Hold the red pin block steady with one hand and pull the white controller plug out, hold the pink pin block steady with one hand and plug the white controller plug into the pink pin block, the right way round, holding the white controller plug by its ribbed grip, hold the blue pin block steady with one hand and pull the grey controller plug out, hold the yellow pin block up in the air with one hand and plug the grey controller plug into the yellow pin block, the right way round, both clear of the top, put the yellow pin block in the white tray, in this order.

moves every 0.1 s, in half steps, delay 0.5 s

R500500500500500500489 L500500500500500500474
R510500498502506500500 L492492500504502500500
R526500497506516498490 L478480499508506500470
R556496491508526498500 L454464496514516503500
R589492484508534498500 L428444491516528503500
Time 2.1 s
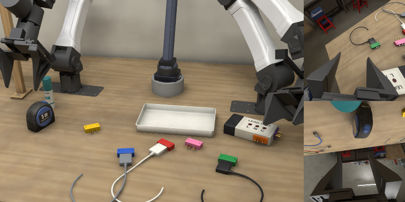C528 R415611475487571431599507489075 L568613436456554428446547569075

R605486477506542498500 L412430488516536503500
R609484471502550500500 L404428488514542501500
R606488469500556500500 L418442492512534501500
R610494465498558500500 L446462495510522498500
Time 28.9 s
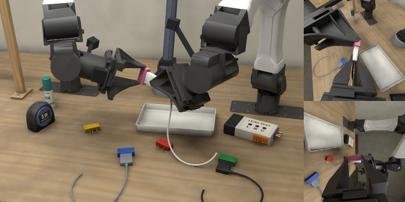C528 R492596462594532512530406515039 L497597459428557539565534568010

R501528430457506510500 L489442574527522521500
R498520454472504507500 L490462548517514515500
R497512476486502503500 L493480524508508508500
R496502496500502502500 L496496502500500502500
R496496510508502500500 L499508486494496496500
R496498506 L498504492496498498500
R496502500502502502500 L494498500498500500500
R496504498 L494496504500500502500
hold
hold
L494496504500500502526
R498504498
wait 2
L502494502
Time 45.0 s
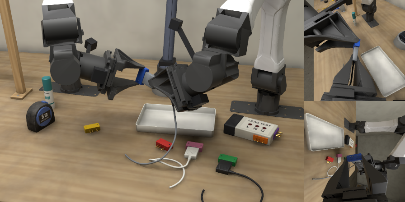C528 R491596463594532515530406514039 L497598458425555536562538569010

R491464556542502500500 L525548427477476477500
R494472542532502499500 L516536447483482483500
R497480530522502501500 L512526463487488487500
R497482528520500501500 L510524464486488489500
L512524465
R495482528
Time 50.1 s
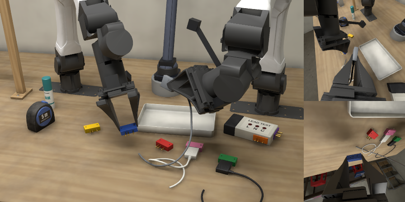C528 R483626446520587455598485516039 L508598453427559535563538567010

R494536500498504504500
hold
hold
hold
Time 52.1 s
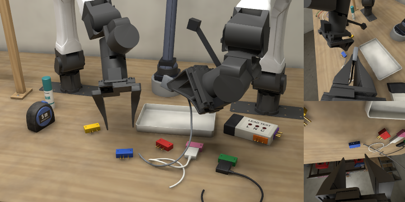C528 R474625452513582444598499521057 L508597453427559535563538568010

R483530529
hold
hold
R504500500496496498500
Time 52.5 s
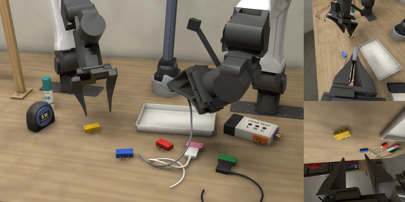C528 R461625467523580444593499536057 L508597453427559535563538568010

hold
hold
R498514494498500502500
R495526486498502506500
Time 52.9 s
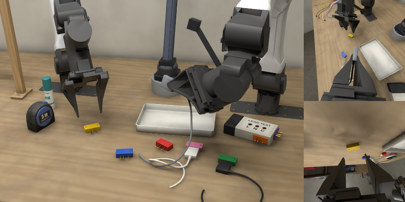C528 R457630473525582448591499541057 L508597453427559535563538568010

R495542484
R495554484500502508500
R495554488
R494546492
R496532494498500504500
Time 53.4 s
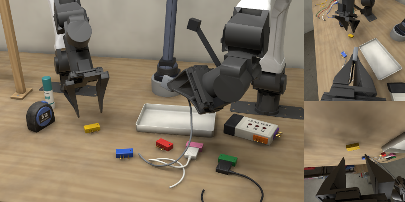C528 R457629472526581447591499542057 L508597453427559535563538568010

R496524496
hold
hold
R496512498498500502460
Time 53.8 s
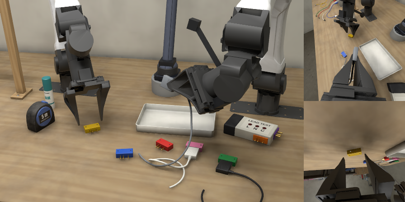C528 R457637471523583449591500541057 L508597453427559535563538568010

R496512498498500502460
R496512498498500502460
R496512502500500504490
R496508504502498502490
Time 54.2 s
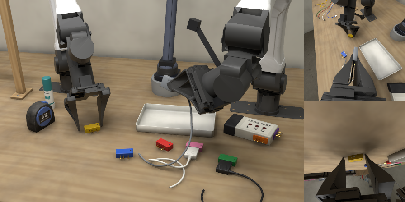C528 R457639471523583449591500541057 L508597453427559535563538568010

R502488508504496500490
R507464512508494494500
R519450513517494487500
R530436507525494477500
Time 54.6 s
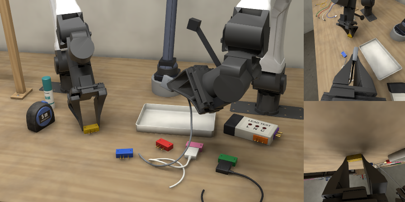C528 R457639471523582448591501541039 L508597453427559535563538568010

R542432502530494467500
R548440504538492460500
R555450513544488456500
R559452517546486452500
R561446515546486448500
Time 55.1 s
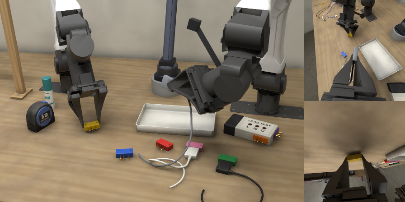C528 R458634471526583452590496542039 L508597453427559535563538568010

R564438511545486446500
R564434509543486446500
R566432507541484446500
R564430509541484446500
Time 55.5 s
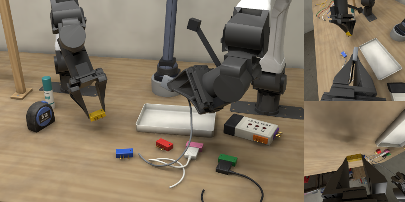C528 R465625468544583466586472543039 L508597453427559535563538568010

R562430507541484446500
R560428505541486444500
R558426503541486444500
R558424501539486444500
